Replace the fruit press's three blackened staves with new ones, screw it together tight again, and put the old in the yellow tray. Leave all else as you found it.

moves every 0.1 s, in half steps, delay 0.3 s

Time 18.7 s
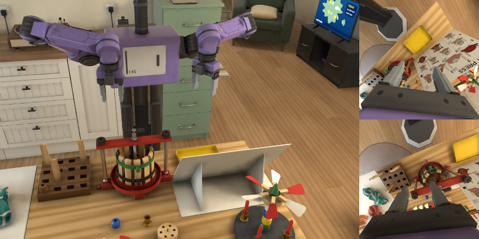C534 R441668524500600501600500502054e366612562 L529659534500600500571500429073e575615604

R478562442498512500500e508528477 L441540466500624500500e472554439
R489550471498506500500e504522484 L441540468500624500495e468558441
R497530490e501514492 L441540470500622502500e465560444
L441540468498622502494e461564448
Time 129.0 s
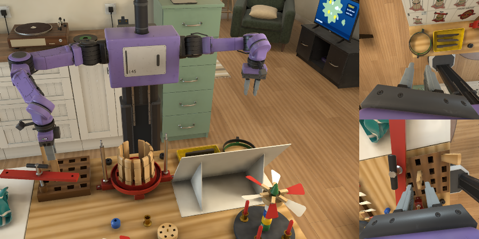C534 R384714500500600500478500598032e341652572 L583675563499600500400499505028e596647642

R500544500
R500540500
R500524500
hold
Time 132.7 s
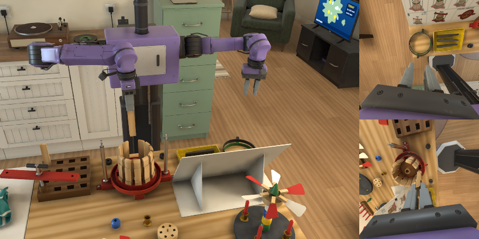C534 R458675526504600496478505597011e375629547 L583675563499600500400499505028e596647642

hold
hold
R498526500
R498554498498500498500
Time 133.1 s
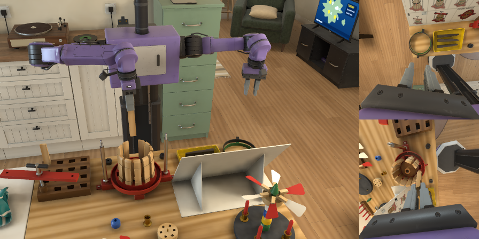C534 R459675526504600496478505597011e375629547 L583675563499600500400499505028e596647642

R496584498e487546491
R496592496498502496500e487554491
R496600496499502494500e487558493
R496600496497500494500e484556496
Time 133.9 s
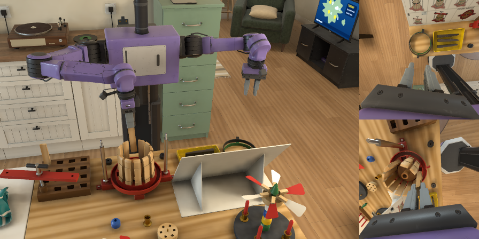C534 R458697525507600494479507598011e372641545 L583675563499600500400499505028e596647642

R496516502
R491506505
R489502509
R489502507
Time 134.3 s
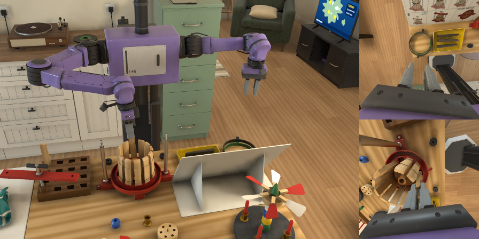C534 R458709525509599493479509597011e370647545 L583675563499600500400499505028e596647642

R498502500504500504500
R505504494507500509500
R513506489509500515500
R519506486509500515500
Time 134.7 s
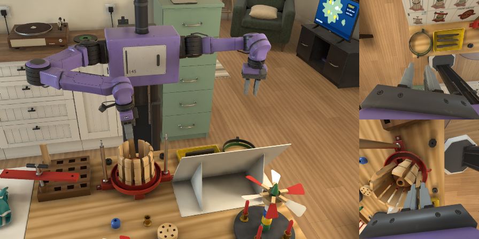C534 R456709526510599493479509597011e369648546 L583675563499600500400499505028e596647642

R517506488507500511500
R513504491503500506500
hold
hold
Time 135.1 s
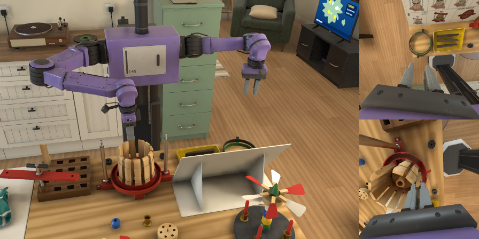C534 R459710524502600499478501598011e377646542 L583675563499600500400499505028e596647642

hold
hold
R500506498
R500512498
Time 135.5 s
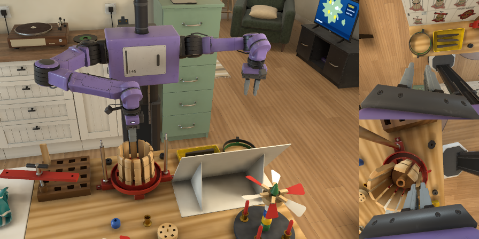C534 R460711523499600500478500598011e379646542 L583675563499600500400499505028e596647642

R500520500
R500522500
R502516500
hold
hold
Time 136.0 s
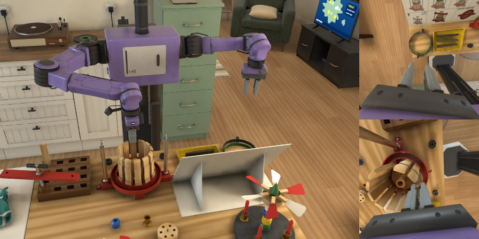C534 R460712523500600500478500598011e378647542 L583675563499600500400499505028e596647642

R500502500500500498500
hold
hold
R500502500500500500515
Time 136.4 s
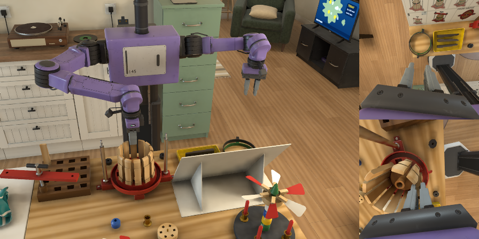C534 R460714523499600499478500598011e379647541 L583675563499600500400499505028e596647642

hold
hold
hold
R500494500
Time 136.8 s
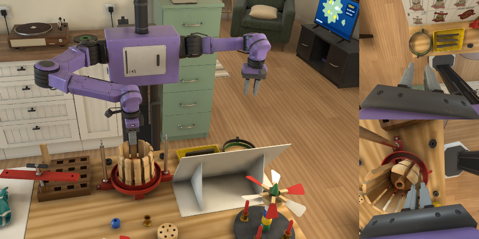C534 R460714523499600500478500598026e379647541 L583675563499600500400499505028e596647642

R500472500e496494502
R496450500e489484505
R472446501
R442456500
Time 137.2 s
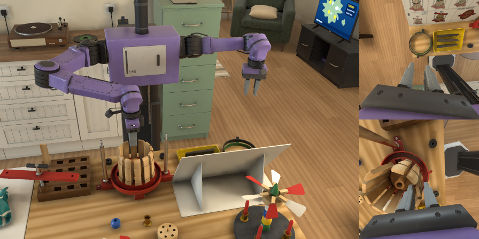C534 R460714523500600500478500598026e379647541 L583675563499600500400499505028e596647642

R398472500
R363484501502500500503e385510567
R341494501
R333502502
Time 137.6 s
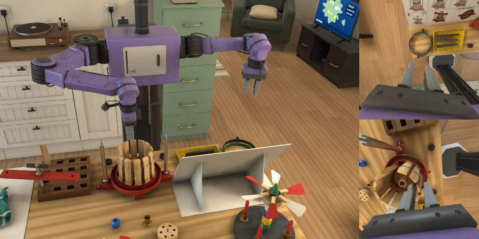C534 R455706523500600499478501598026e374644544 L583675563499600500400499505028e596647642

R333506502
R335508502
R337508500500500500500
R335510500
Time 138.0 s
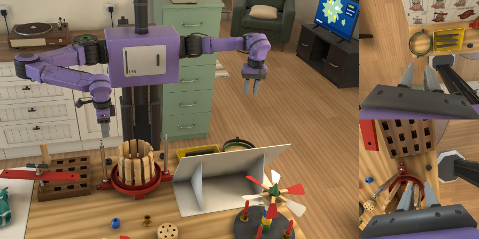C534 R425704523500600500478500598029e347647563 L583675563499600500400499505028e596647642

R333516502500500502503
R337520500
R353524500
R377530500
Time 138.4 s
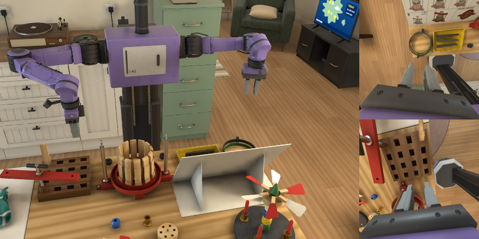C534 R395705523501600500478501598029e335652586 L583675563499600500400499505028e596647642

R416536500e492504539
R454538500
R482526500
hold
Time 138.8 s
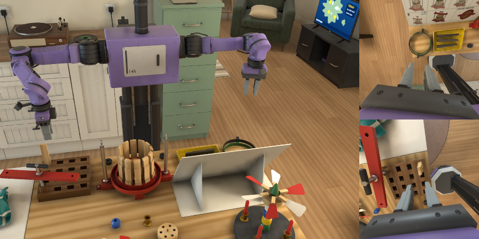C534 R370710523501600500478501598032e332656599 L583675563499600500400499505028e596647642

R500502500
hold
hold
hold
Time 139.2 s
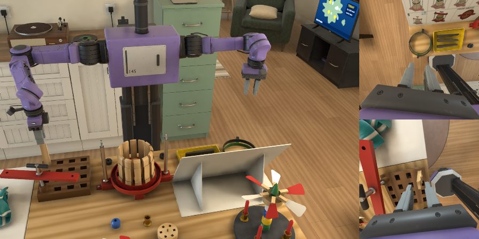C534 R366714523500600500478500598032e331655600 L583675563499600500400499505028e596647642

hold
R500518500
R500534502
R500544502
R500540502
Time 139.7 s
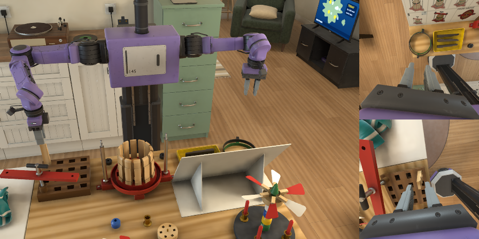C534 R366714523500600500478500598032e331655600 L583675563499600500400499505028e596647642

R500526500
hold
hold
hold
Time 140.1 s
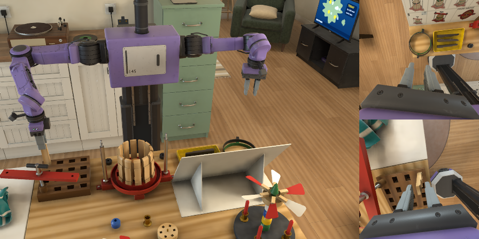C534 R366722523500600500478500598032e332656599 L583675563499600500400499505028e596647642

R500500500500500498468
hold
R500500500
hold
R500488500
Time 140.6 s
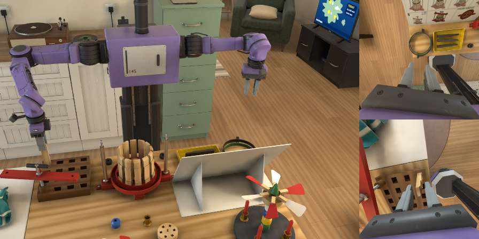C534 R366722523500600500478500598012e332656599 L583675563499600500400499505028e596647642

R500468500
R500450500
R500444500
R510440503500496500500
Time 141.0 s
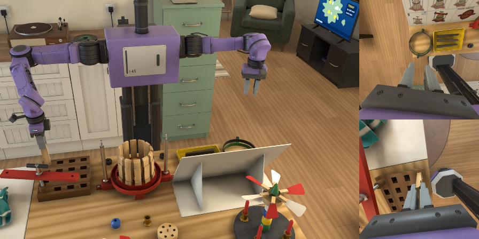C534 R366722523501600500478500598011e332656599 L583675563499600500400499505028e596647642

R527438507502488500500
R557434514502472500500
R594432523502456500500
R624432530502440498500
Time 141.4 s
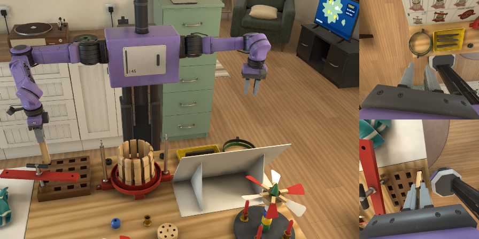C534 R367711523501600500477500597011e331655600 L583675563499600500400499505028e596647642

R639436534502434498500
R644438526502430496500
R645438516502426496500
R643438496503424494500
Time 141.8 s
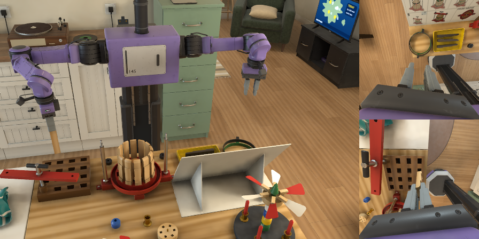C534 R381700527500600501455500589011e332654594 L583675563499600500400499505028e596647642

R639436473501422494500e570460378
R632434449501424494500
R622434425501424494500
R609438408499428494500
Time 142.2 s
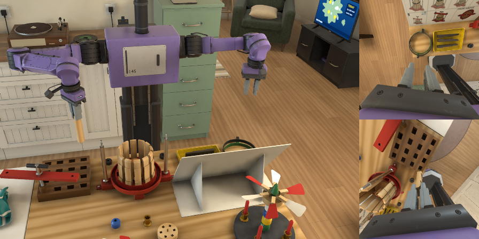C534 R407689530501600502420499560011e339648576 L583675563499600500400499505028e596647642

R600442399499430494500
R588458404499438494500
R572476419499450494500e590502446
R550502445496466496500
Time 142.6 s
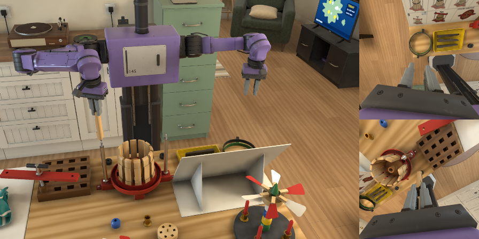C534 R432675516503600505401502511011e362639552 L583675563499600500400499505028e596647642

R525524468496480498500
R507530487
R500522496
hold
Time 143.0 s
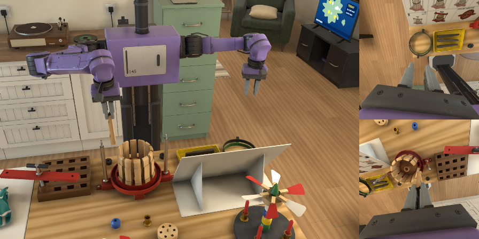C534 R444671504504600506402505482011e373639545 L583675563499600500400499505028e596647642

hold
hold
hold
hold
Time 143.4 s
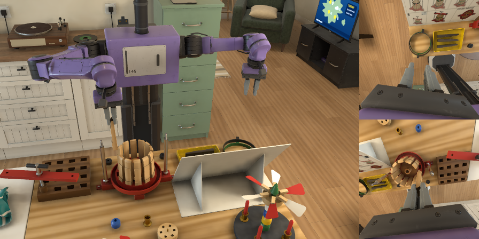C534 R445675502504600504402505479011e374641544 L583675563499600500400499505028e596647642

hold
R500526500
R500554498502498498500
R502582498504498498500e490550499
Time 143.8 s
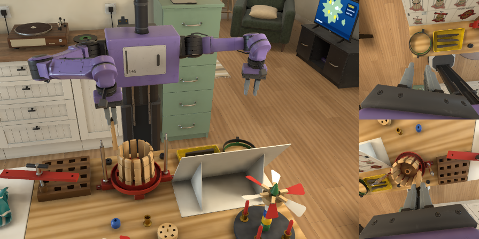C534 R445675502504600504402505479011e374641544 L583675563499600500400499505028e596647642

R502592496504500496500e492556499
R504600498504500496500e494556497
R504600498504500496500e496552502
R504586500504500498500e502546500
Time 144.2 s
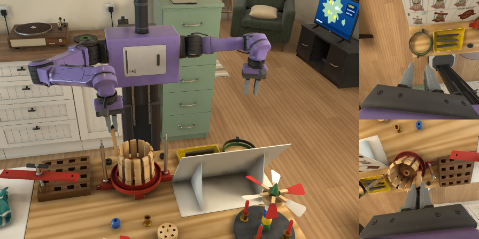C534 R445688502505600506403506478011e373649543 L583675563499600500400499505028e596647642

R502572498504500498500
R502550500
R500534500
R496516496
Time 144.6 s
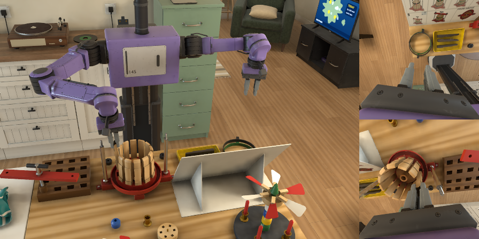C534 R446703501506599509403508479011e373656544 L583675563499600500400499505028e596648642

R495506491
R493502489
R493502491
R498502498496500504500
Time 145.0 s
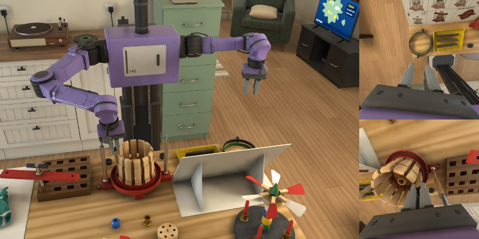C534 R446709501507599510403509478011e373659544 L583675563499600500400499505028e596647642

R505504507489500507500
R511504515485500509500
R514506519485500509500
R511506515489500507500
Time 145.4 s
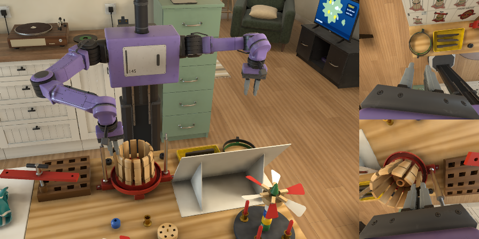C534 R445709500505600508403507478011e374659544 L583675563499600500400499505028e596647642

R509504511
R503502506498500502500
hold
hold
